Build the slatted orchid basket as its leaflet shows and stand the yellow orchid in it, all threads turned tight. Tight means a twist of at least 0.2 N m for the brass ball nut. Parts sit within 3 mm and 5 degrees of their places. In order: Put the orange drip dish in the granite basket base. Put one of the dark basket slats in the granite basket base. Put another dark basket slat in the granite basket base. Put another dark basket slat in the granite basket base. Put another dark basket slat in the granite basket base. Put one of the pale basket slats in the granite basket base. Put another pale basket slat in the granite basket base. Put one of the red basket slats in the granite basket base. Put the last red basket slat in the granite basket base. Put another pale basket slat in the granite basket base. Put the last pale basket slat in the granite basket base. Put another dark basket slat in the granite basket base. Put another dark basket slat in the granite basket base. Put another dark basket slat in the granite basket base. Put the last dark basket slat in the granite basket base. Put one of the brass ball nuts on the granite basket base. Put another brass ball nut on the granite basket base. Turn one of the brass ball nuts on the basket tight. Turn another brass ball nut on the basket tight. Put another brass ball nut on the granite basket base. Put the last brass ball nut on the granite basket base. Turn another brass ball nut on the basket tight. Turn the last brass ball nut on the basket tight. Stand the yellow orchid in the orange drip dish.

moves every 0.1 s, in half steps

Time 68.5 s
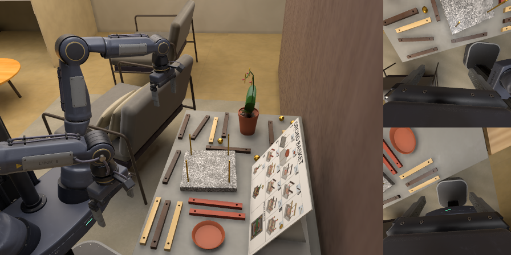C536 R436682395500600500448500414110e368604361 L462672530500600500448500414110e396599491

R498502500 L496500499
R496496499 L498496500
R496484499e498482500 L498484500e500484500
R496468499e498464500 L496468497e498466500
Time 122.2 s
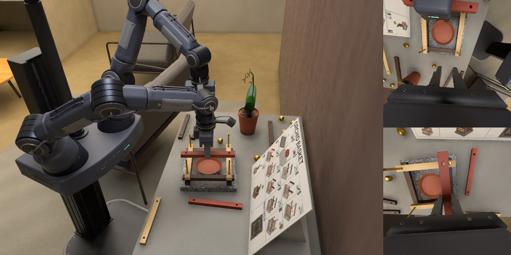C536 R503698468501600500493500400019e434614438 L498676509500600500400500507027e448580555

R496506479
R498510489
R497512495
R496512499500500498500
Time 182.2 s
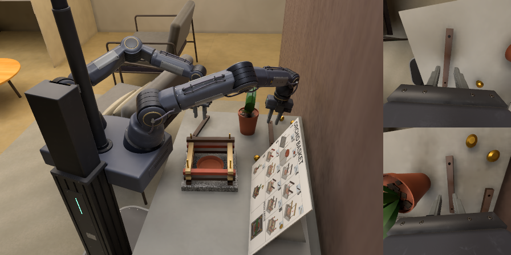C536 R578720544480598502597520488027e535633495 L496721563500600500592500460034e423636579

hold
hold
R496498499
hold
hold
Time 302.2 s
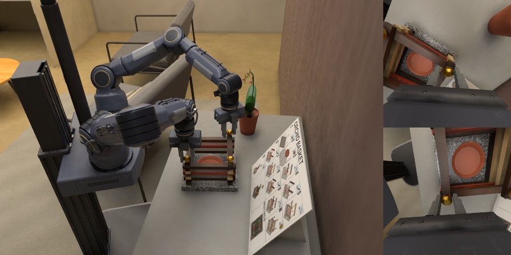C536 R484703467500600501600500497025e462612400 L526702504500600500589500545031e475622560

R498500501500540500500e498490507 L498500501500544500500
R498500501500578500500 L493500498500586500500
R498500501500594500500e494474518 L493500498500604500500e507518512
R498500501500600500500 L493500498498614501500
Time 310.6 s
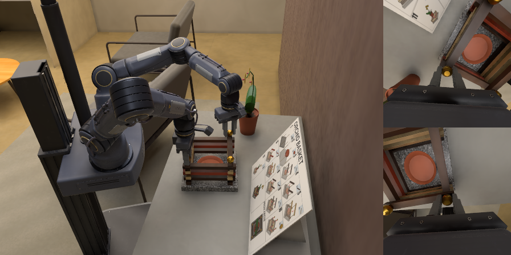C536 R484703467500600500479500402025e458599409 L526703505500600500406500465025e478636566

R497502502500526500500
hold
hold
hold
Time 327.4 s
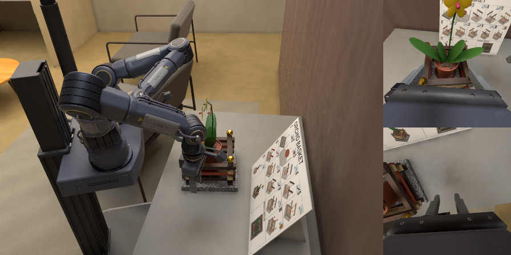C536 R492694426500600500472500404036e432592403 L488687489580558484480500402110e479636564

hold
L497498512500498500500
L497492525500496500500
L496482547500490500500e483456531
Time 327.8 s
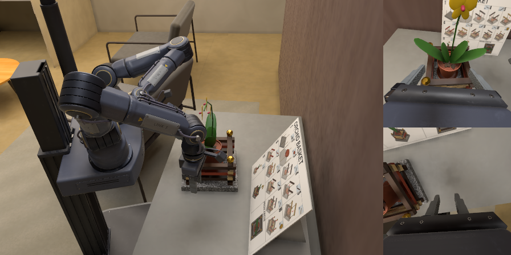C536 R492694426500600500472500404036e432591403 L488686493580558486483500402110e478635566

L495472568500486500500e472440545
L493466585502482499500e469446565
L493464595500480500500e455444569
L494462599500478500500e441428577
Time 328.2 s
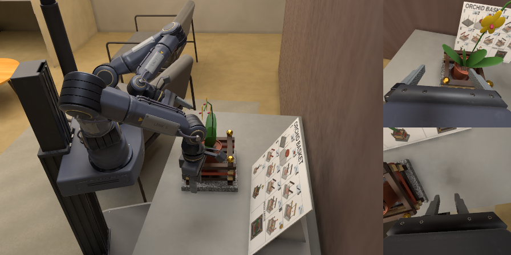C536 R492694426500600500472500404036e432591403 L487678511581558496496500400110e472623578

L493460597500478500500e433436580
L492464590500480500500e437458578
L493470579500484500500e440472570
L495480555502488499500e458480551
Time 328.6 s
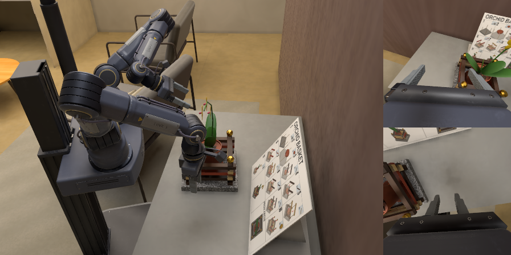C536 R492694426500600500472500404036e432591403 L486671528581558507509500400110e458613594

L496488534
L497496515
hold
hold
hold
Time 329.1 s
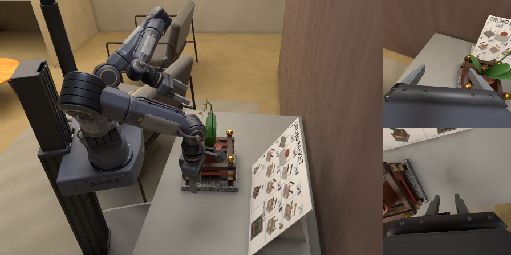C536 R492694426500600500472500404036e433592403 L485670531581558509510500401110e455612598

hold
hold
L499502498
hold
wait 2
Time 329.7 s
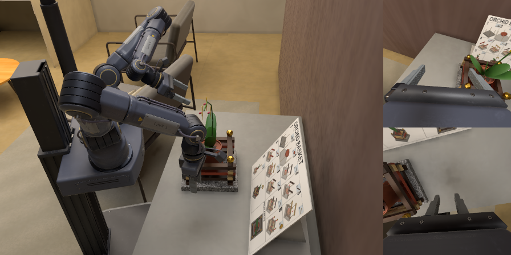C536 R492694426500600500472500404036e432591403 L486670531581558509510500401110e455612598

hold
hold
hold
hold
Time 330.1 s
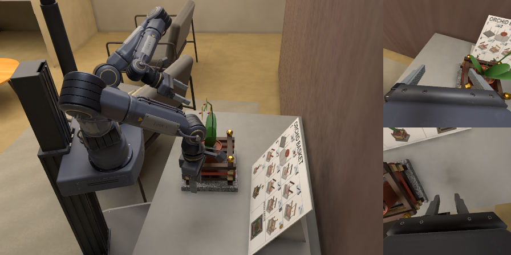C536 R492694426500600500472500404036e432591403 L486670531581558509510500401110e455612598

hold
hold
hold
hold
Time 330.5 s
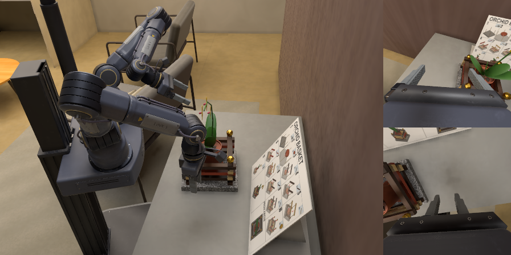C536 R492694426500600500472500404036e432591403 L486670531581558509510500401110e455612598

done
